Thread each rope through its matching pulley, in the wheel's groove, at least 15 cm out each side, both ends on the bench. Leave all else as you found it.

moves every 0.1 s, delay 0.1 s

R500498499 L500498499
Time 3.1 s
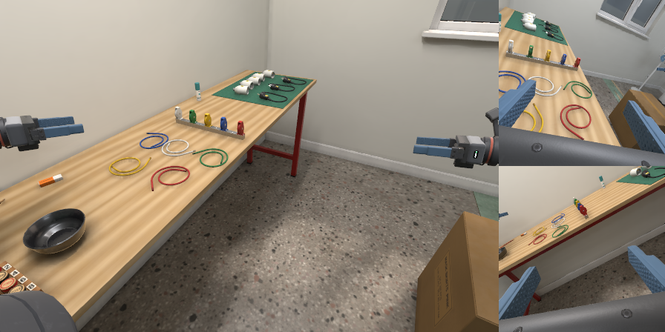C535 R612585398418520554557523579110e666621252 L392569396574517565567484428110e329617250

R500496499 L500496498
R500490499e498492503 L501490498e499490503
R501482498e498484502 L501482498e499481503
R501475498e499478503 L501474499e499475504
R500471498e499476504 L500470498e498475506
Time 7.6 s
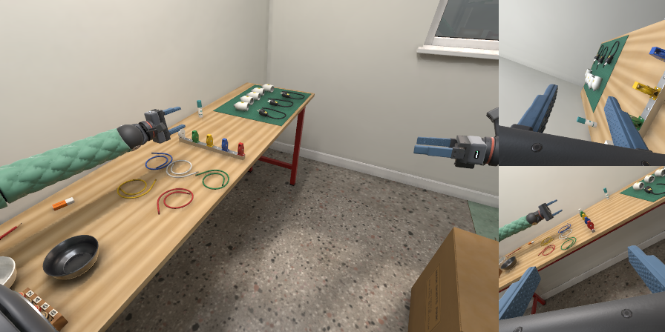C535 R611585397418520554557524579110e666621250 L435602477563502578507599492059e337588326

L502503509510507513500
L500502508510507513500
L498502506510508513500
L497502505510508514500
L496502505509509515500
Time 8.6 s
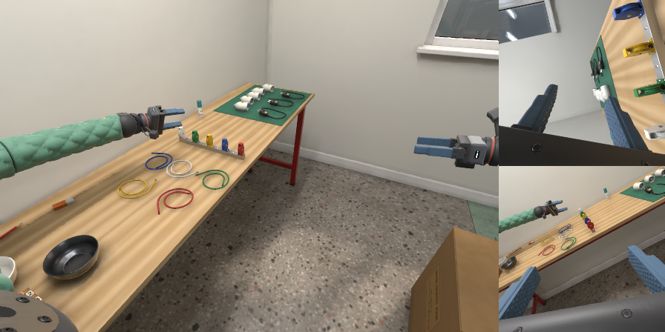C535 R611585397418520554557524579110e666621250 L433606485579515559462588528059e341575337

L492507500505509517500
L492507500504509517500
L492507500504510517500
L491508500504510518500
L491509499503510518500
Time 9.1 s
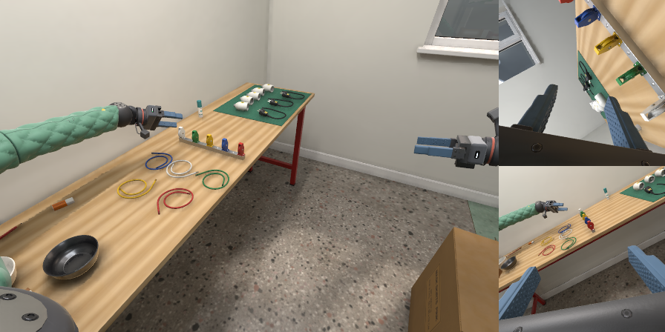C535 R611585397418520554557524579110e666621250 L428612487580538546442569544059e344573341

L492507499503509517500
L492508498503510517500
L493508498503510517500
L493508498502510517500
L493508498501511517500
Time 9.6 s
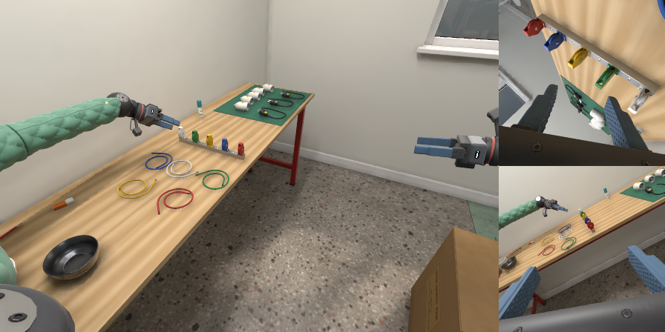C535 R611585397418520554557524579110e666621250 L423617486572560534434547558059e348573345

L493508498501511517500
L494508498501511517500
L494507498501511517500
L494506497501511517500
L495507497500512517500
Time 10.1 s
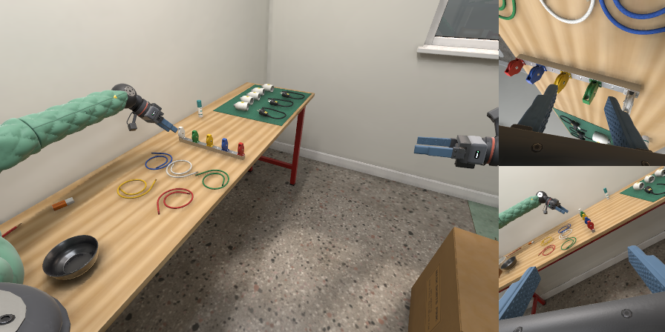C535 R611585397418520554557524579110e666621250 L420622486557579522436526572059e353573351

L495506497500512516500e521510519
L495507498500512516500
L495507498500512516500
L495505497500512516500
L496504497499511515500
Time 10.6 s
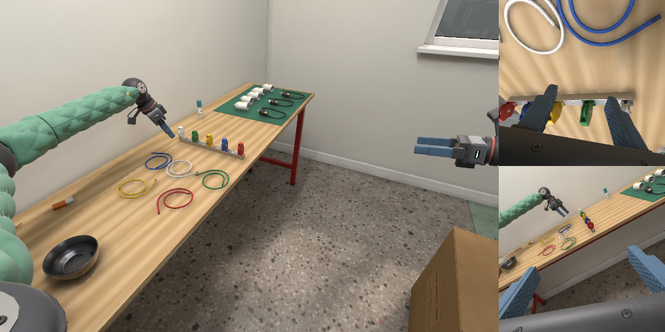C535 R611585397418520554557524579110e666621250 L417626485539591513447511584059e358574356

L497503498499509512500
L498501499500505507500
L499499499500502504500
L500499498500501502500
hold
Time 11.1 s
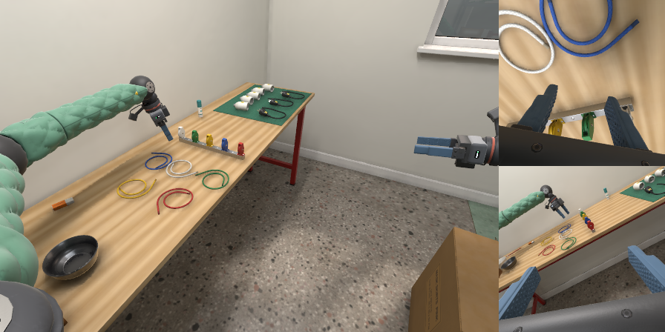C535 R611585397418520554557524579110e666621250 L416628485525596508456504589059e362574359

hold
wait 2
L500497498
L500496497
L500496497
hold
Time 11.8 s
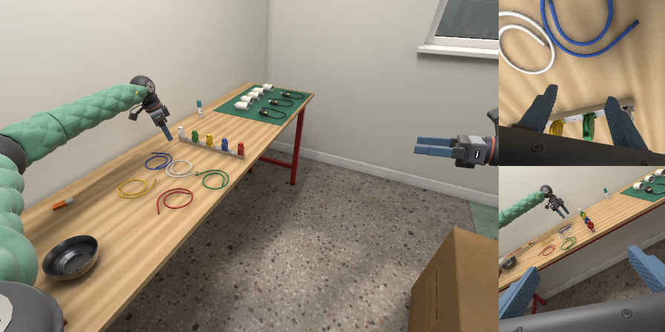C535 R611585397418520554557524579110e666621250 L416628485525596508456504589059e361574359

hold
L500499498500502502500
L500500498500504504500
L499502499500507508500
L497504499500509512500
L496505499499511514500
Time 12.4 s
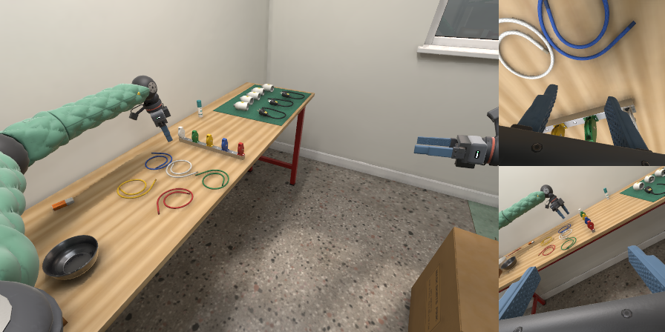C535 R611585397418520554557524579110e666621250 L415629485520598506460502592059e363574360

L495504499499512515500
L496504499499513515500
L496503498500512515500
L495503498500512515500
L495503499499512516500
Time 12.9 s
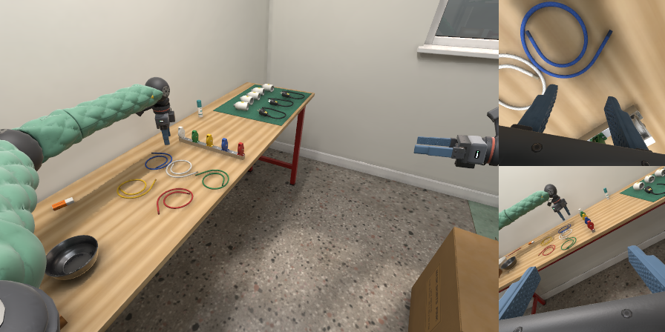C535 R611585397418520554557524579110e666621250 L413632485495600503481496598059e368574364

L496503500499512516500
L496503500499512516500
L495503499499512515500
L496502499500512515500
L496501500500512515500
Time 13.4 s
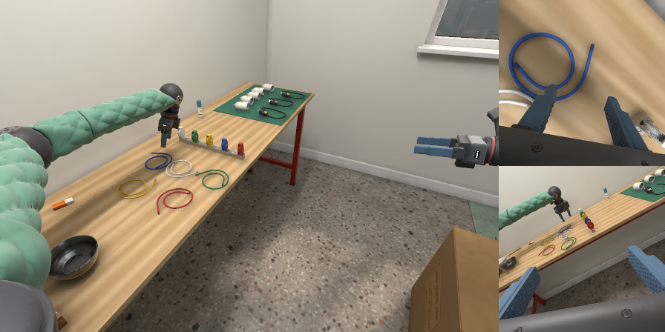C535 R611585397418520554557524579110e666621250 L410635485467594506507496600059e372574367

L497501500499511514500
L498500500499508510500
L499500499500505507500
L499499499
hold
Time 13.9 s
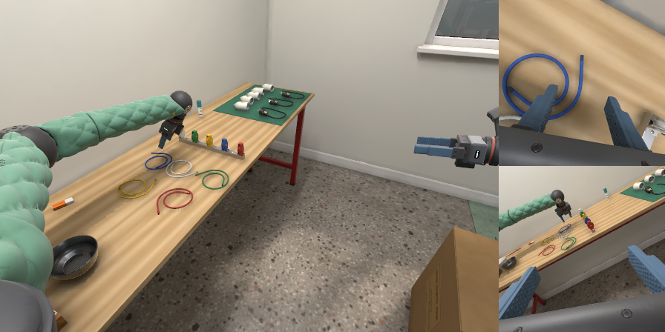C535 R611585397418520554557524579110e666621250 L408636485451587511522500598059e373574368

hold
hold
L495506500500499500460
L491514501500497500460
L489520501500496500460
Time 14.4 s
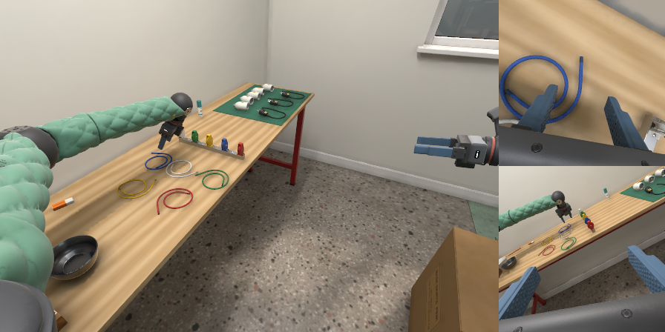C535 R611585397418520554557524579110e666621250 L406640486450586510520500598049e374575369

L492520501500496500466
L495517500
L499513499
L500508499
L501505499
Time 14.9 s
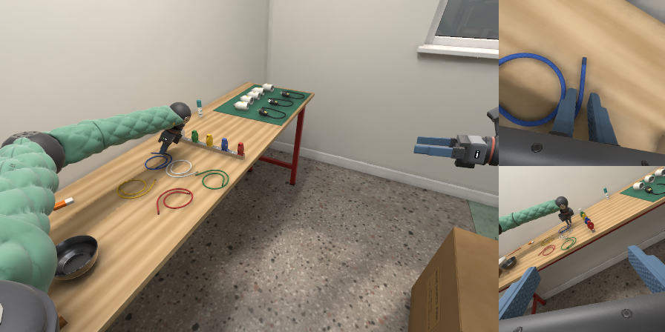C535 R611585397418520554557524579110e666621250 L404649487450586508516500599015e376578369

L501502499
hold
hold
L501499498500500500485
L501498498
hold
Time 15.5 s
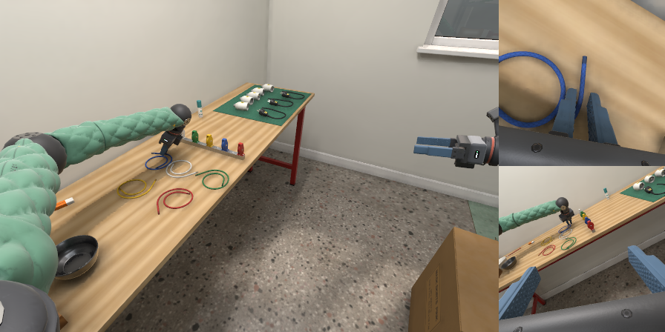C535 R611585397418520554557524579110e666621250 L404649487450586508516500599006e376578370

L500497498
L501490498
L501481496500501500500
L503466495501506500500
L503455493501512501500e489485495
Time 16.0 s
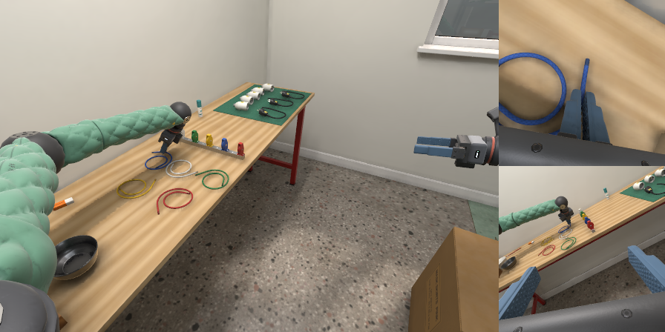C535 R611585396418520554557524579110e666621250 L404645486450586509518500598004e373576368

L503447490501515502500e485482492
L504444489501517502500e485481492
L505444489501517502500
L506445489501517502500
L506444488502517502500
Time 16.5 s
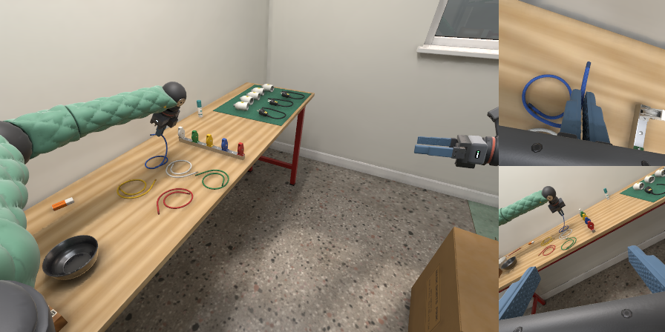C535 R611585397418520554557523579110e666621250 L406621482452584524542499591004e364567362

L506444488502517502500
L506443487501517502500
L506444488501517502500
L506444488501517502500
L506444487502517502500
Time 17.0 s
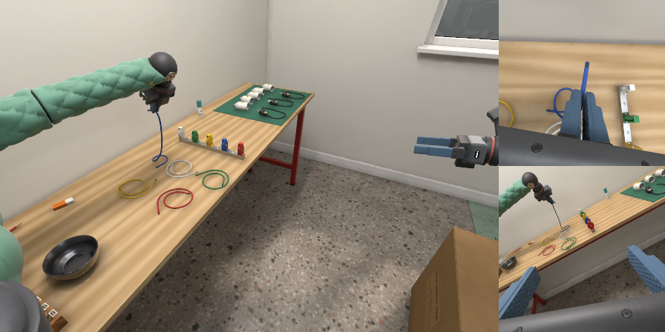C535 R611585397418520554557524579110e666621250 L410592476459582540568499573004e354560354

L507443487502518502500e493488494
L509445486501518501500
L519457486501517501500
L530476485502517501500
L537504490503517501500
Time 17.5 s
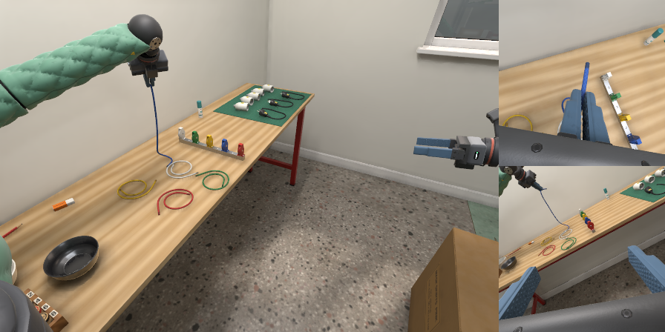C535 R611585397418520554557523579110e666621250 L415567470471580553588499548004e349555349

L537529495502518500500
L536543497502518500500
L535546497503518499500
L534544497503518499500
L534544497503518500500
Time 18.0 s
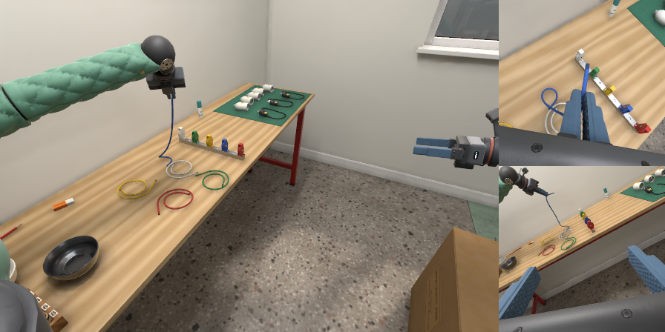C535 R611586397418520554557524579110e666621250 L435583468491576564599499516004e347559347

L535544497503518500500e505508506
L535546497502518499500
L535545498502518499500
L533546497502518500500
L529547497503518500500
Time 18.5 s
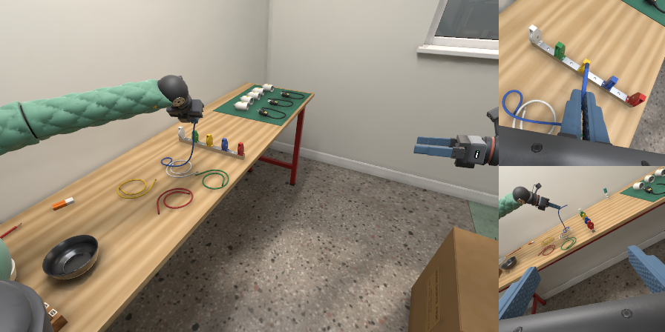C535 R611585397418520554557524579110e666621250 L451604468510574567599499487004e349562348

L524548496503518499500
L515546496503516499500
L507540496502514500500e505509504
L503529497501510500500e505504505
L501518497501505500500e505504505
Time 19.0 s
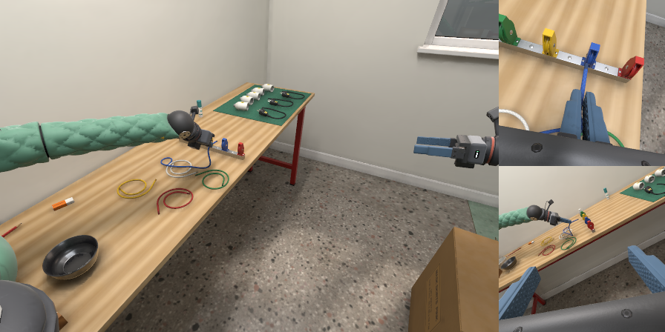C535 R611585397418520554557524579110e666621250 L462631466531571563590500456004e350567349

L500508498
hold
hold
hold
L502497503
L504496507
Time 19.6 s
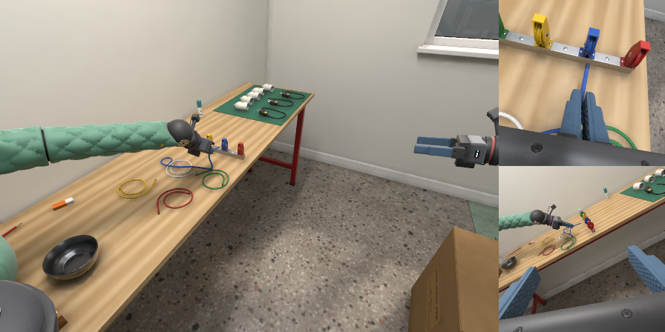C535 R611585397418520554557524579110e666621250 L462634466532571563589500454004e350567349

L507496510
L507495511
L505495509
L504496506
hold
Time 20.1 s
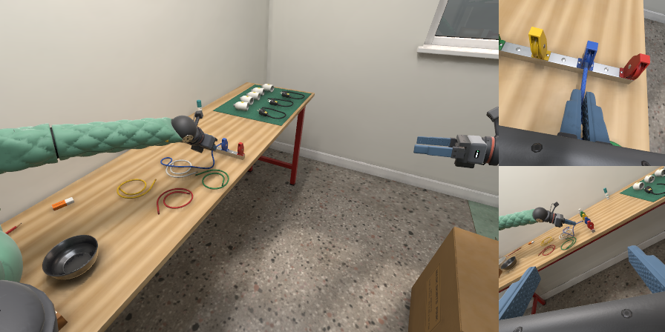C535 R611585397418520554557524579110e666621250 L464633471532571563589500454004e354569353

hold
hold
L502498502
L504498505
L506498508
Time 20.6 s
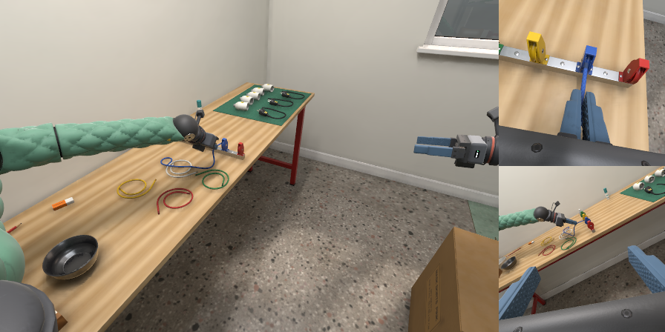C535 R611585397418520554557524579110e666621250 L465633473532571563589500454004e355569355

L506497509
L507497511
L508498512
L508498513
L508498513
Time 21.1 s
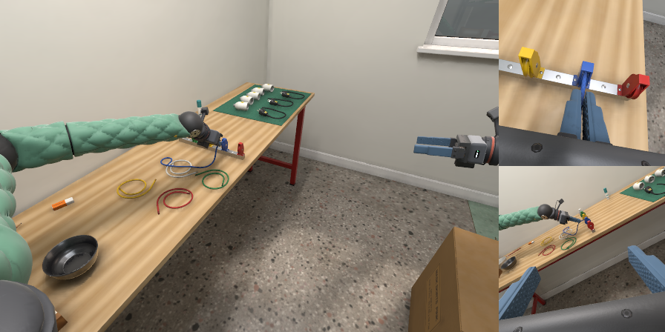C535 R611585397418520554557524579110e666621250 L469633480532571563589500454004e360571359

L508498512
L506498510
L504498505
hold
hold
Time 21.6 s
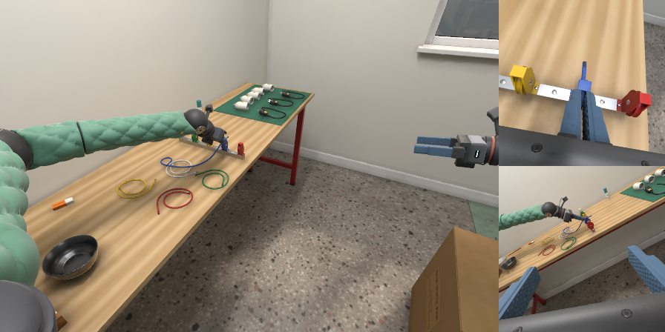C535 R611585397418520554557524579110e666621250 L471633484532571563589500454004e364572362

L500498498500500500524
hold
L501498499
hold
hold
hold
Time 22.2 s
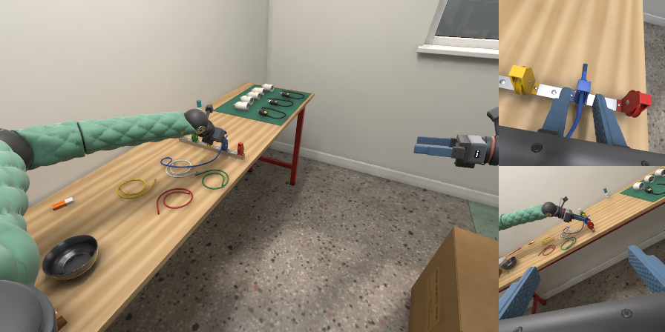C535 R611585397418520554557524579110e666621250 L471633484532571563589500454028e364572362

hold
L503498503497501501500
L506499509494501503500
L509500514491500505500e531500523
L510501517490500506500e537500526
L510499516490500506500e537499525
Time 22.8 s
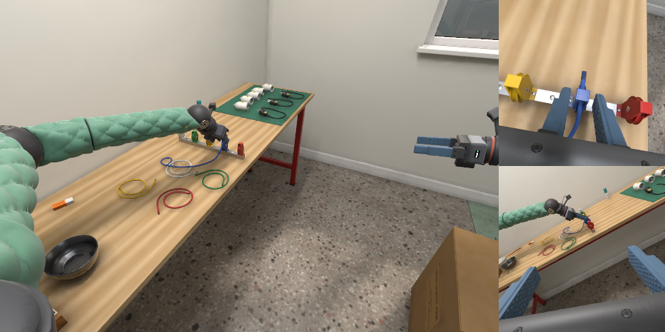C535 R611585397418520554557524579110e666621250 L474633489529578555589500454028e372571368

L508499512491500505500e533503520
L504498506e523504514
L502498501498500501500
hold
R500498499 L500497499500500500471
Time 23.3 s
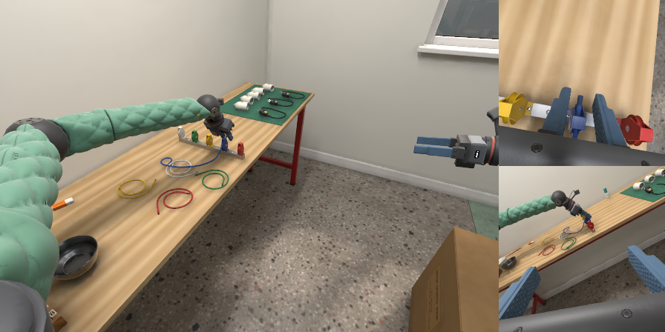C535 R611585396418520554557524579110e666621250 L476634494525585547588500453028e379571373

hold
R501499499 L500498499
hold
hold
L500497499
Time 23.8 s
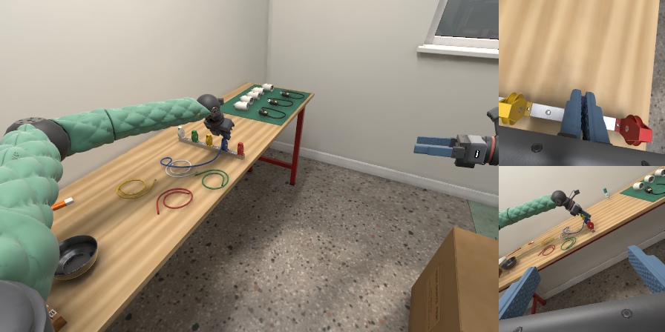C535 R611585397418520554557524579110e666621250 L476634494525585547588500453004e379571373

L501497499
L504498505
L507498512501499500500
L512498521503496499500
L516499528505493499500
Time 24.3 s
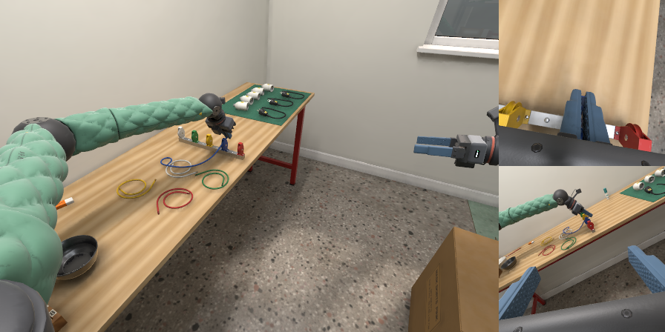C535 R611585397418520554557524579110e666621250 L478634498525585547589500454004e382571374

L519502534506491498500
L520504538507490498500
L520509538508489497500
L520513535507490498500e553513518
L518518532505494499500
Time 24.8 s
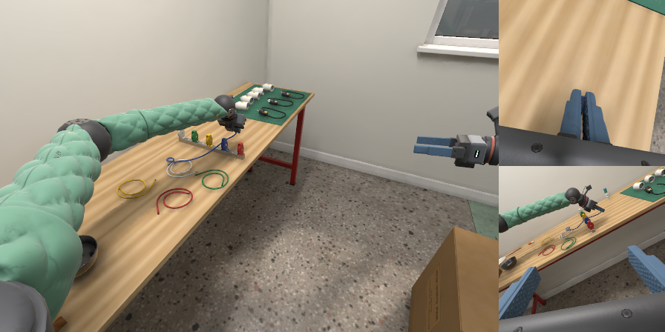C535 R611585397418520554557524579110e665621250 L487638516519578559595500470004e398575382

R500498498 L516520528
L511520520
L506515511
L502507504
hold
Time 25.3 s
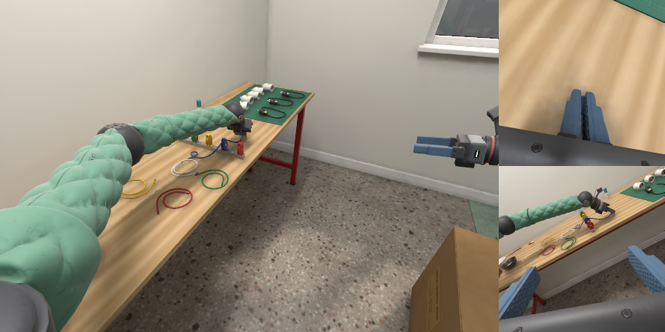C535 R610585396418520554557524579110e665621249 L493648528517576562596500473004e416581386

hold
hold
L501497498500500500511
hold
hold
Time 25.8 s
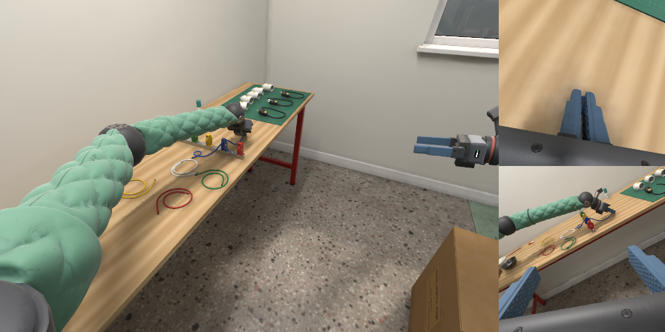C535 R610585396418520554557524579110e665621250 L493648528517576562596500473014e417581387

hold
hold
L499490496
L498481494500501500540
L493468488500505501540
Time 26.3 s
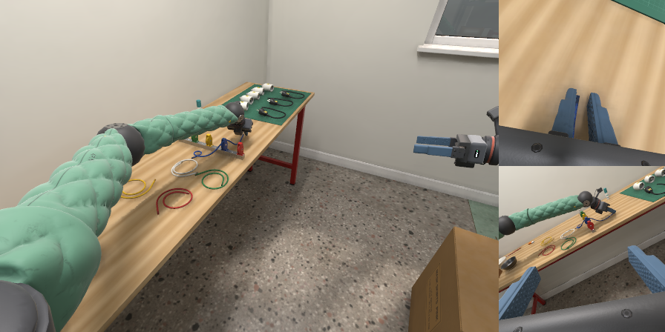C535 R610585396418520554557524579110e665621250 L492645527518576562596500473036e415580386

L489459480499509501524
L480455472498512502500
L475459465497514502500
L471465460497514502500
L469470457497514502500e457488482
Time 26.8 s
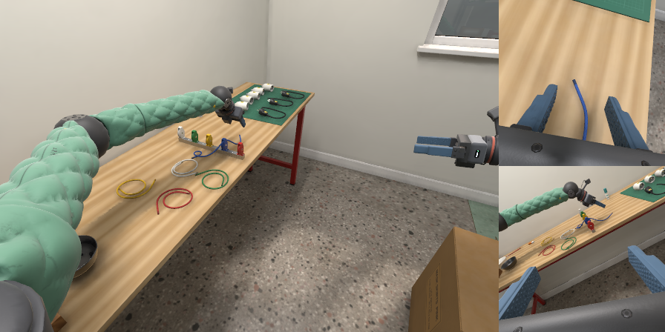C535 R610585396418520554557524579110e666621250 L482625513527579556589502454060e392571379

L468479456497514502500e459490480
L466486454497514502500
L466494452497514501500
L466498451497514502500
L465503451497515502500
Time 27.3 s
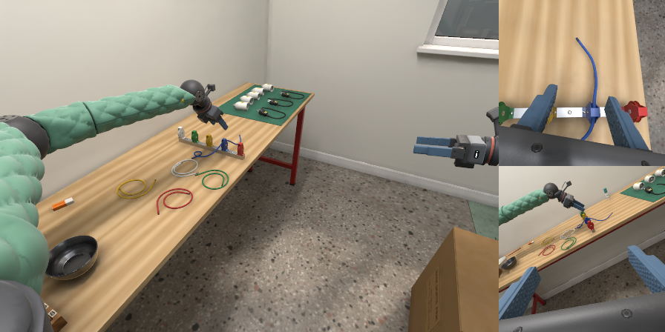C535 R611585397418520554557524579110e666621250 L465620490536582545575503434060e367567365

L465507451497515502500
L465512452497514502500
L467517453497514502500
L467520453497514502500
L467520454497514502500
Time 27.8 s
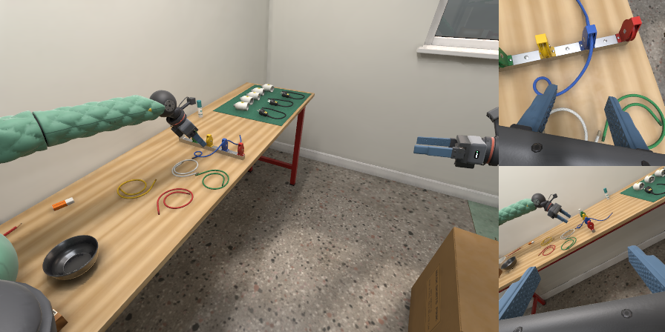C535 R611585397418520554557524579110e666621250 L448627465543585531556502417060e348565347

L467520455497514502500
L468520456497514502500
L475516463498511501500
L481511473498508501500
L491505486
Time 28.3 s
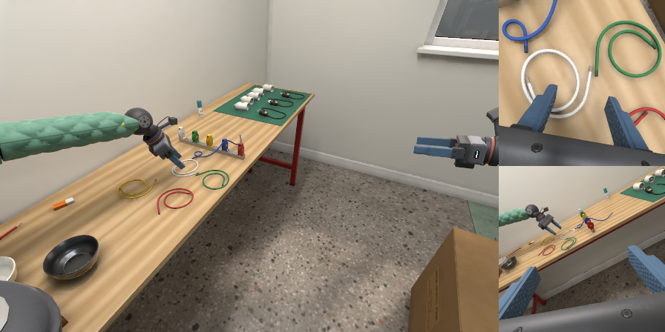C535 R611585397418520554557524579110e666621251 L435636447545587520539501408060e339561335

L497501494
R501499499
hold
hold
R500498498
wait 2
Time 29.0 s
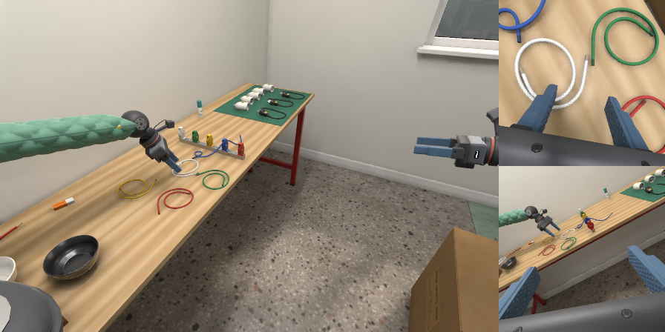C535 R611585397418520554557524579110e666621251 L433637445545587518537500407060e337561333

hold
L506504499500503500460
L512511500500506500460
L515516500500508500463
L513517500500508500500
L508515499500505500500
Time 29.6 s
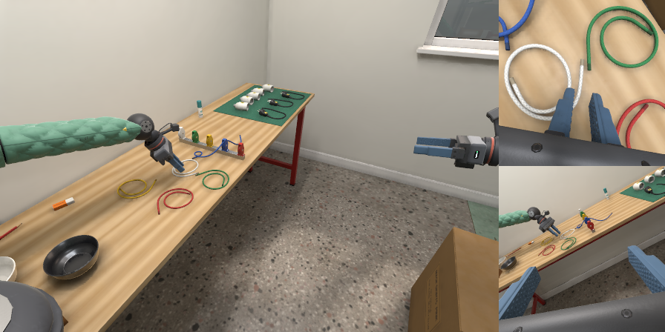C535 R611585397418520554557524579110e666621251 L438642446547587514528500404015e340564338

L503513498e509504512
L500509498501501500500
L500504499
L500504498
L500503499
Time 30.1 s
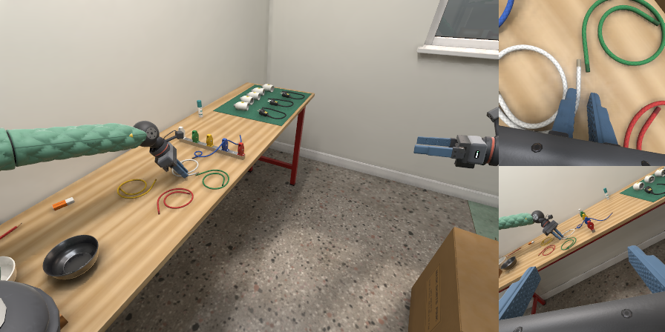C535 R611585397418520554557524579110e666621250 L439648446547587512525500403015e342564339

hold
L501499499
hold
hold
L501499499500500500485
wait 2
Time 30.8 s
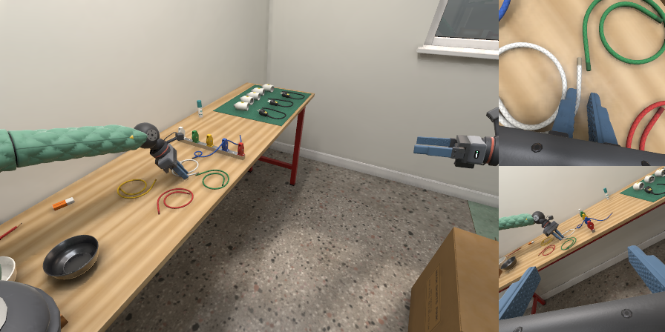C535 R611585397418520554557524579110e666621251 L439649446547587512525500403005e342564340

hold
L500494499
L500486500
L499472501500498500500
L497458502501495499500
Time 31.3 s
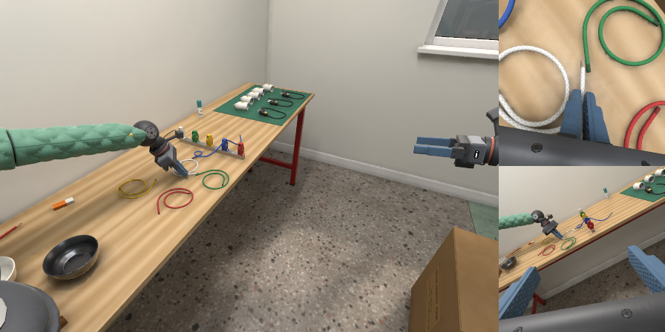C535 R611585397418520554557524579110e666621250 L439644446547587512526500403004e341563339

L495447502502493498500
L494442503502492498500
L494440504501492498500
L494440505501492498500
L494440505502492498500
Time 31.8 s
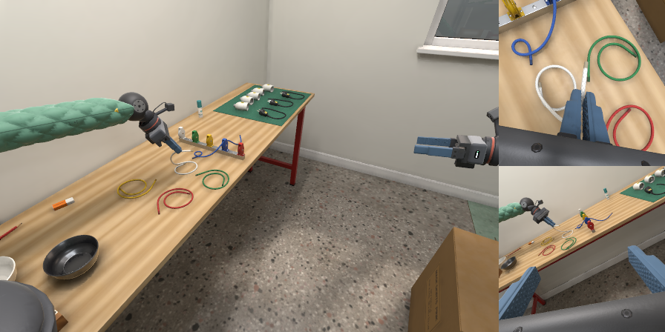C535 R611585397418520554557524579110e666621251 L436619448548585520537501407004e337559334

L493439505502492498500
L494439505502492498500
L494440505502492498500
L494439505502492497500
L493439505502492497500
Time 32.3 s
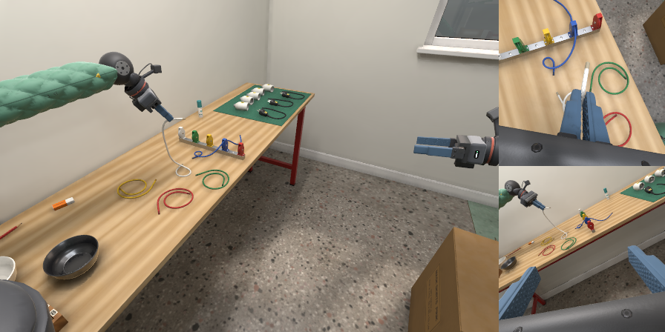C535 R611585397418520554557524579110e666621251 L432586452547582531552502414004e335555330

L492440507502491498500
L490443511502491498500
L488462519502492498500
L485497529502492498500
L483525535502491498500
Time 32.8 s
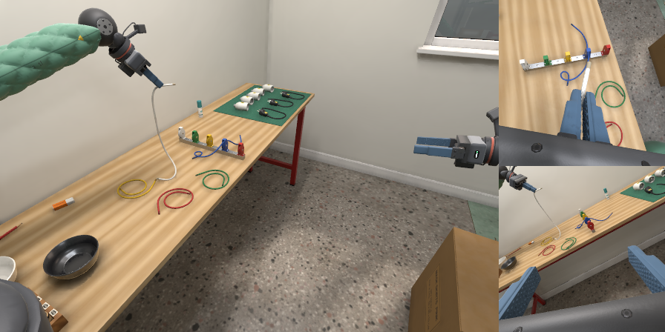C535 R611585397418520554557524579110e666621251 L426565461545580540564503423004e337554334

L484541533502491498500
Re497501506 L486547530502492498500e507505509
L487549528503492498500
L488547528503492498500
L488548528502491498500
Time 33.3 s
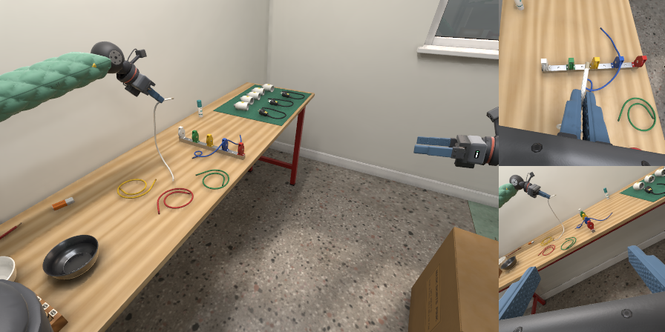C535 R611585397418520554557524579110e666621250 L419586476542577548574502433004e339556335

L487549529502491498500
L487549528502492498500
L488548525503492498500
L488550522503491498500
L491549516502492499500
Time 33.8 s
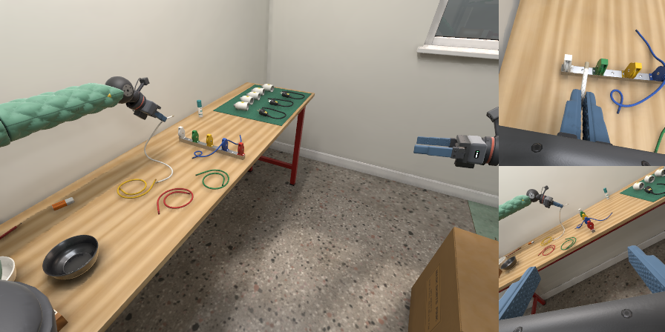C535 R611585397418520554557524579110e666621250 L411615492537573558584500446004e344562342

L494549509502492499500
L497539503502494499500e510509511
L499527498501496499500
L499513498
L500505497
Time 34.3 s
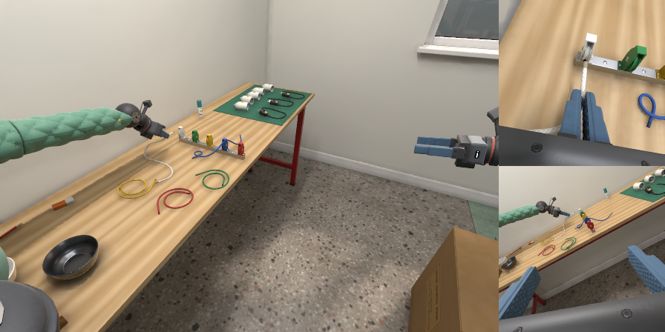C535 R611585397418520554557524579110e666621250 L409634494533571562589500454004e346566344

hold
hold
hold
hold
hold
